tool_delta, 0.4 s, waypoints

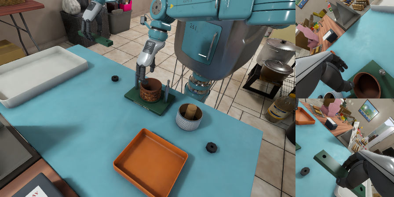R -227 311 730, 0 100 0, -55 0 -83, 29, tips 16 24 124, 21 68 125, 4 69 125. L 21 352 504, 15 97 21, 51 -25 82, 43, tips 15 -18 125, 21 -76 126, 3 -76 126. Base. Camera 517, 4 69 72, 100 -6 0

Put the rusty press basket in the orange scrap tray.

R500500499500500500485t501519495i500487496m499494498 L510485553500500503501t500500500i500500500m500500500 B500500500
